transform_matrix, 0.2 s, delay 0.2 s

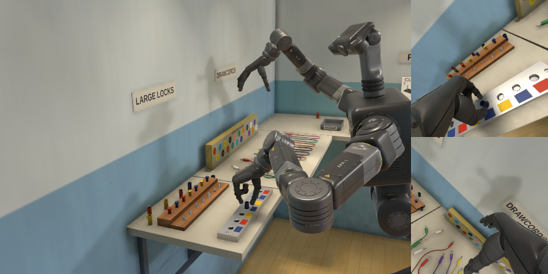R 480 -293 324, 0 0 -100, 100 0 0, 96, tips 15 -12 123, 21 106 124, 4 106 125, -13 107 122, -28 104 102. L 428 188 45, -1 1 -100, -99 11 1, 11, tips 15 -29 124, 16 -65 125, 7 -45 65, -10 -42 57, -22 -41 52. Base. Camera 224 1294 583, 28 -92 -28, -96 -28 -4
right matrix: 0.000 1.000 0.001 0.480 1.000 0.000 0.000 -0.293 0.000 0.001 -1.000 0.324; gripper: 0.096; thumb: 0.015 -0.012 0.123; index: 0.021 0.106 0.124; middle: 0.004 0.106 0.125; ring: -0.013 0.107 0.122; little: -0.028 0.104 0.102
left matrix: -0.106 -0.994 -0.011 0.428 -0.994 0.106 0.014 0.188 -0.013 0.013 -1.000 0.045; gripper: 0.011; thumb: 0.015 -0.029 0.124; index: 0.016 -0.065 0.125; middle: 0.007 -0.045 0.065; ring: -0.010 -0.042 0.057; little: -0.022 -0.041 0.052
base: 0.000 0.000 0.000

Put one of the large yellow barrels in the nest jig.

right matrix: 0.000 1.000 0.002 0.479 1.000 0.000 0.000 -0.293 0.000 0.002 -1.000 0.324
left matrix: -0.098 -0.995 -0.012 0.456 -0.995 0.098 0.014 0.190 -0.013 0.013 -1.000 0.071; gripper: 0.014; thumb: 0.015 -0.026 0.124; index: 0.015 -0.067 0.125; middle: 0.007 -0.043 0.073; ring: -0.010 -0.039 0.064; little: -0.021 -0.040 0.058
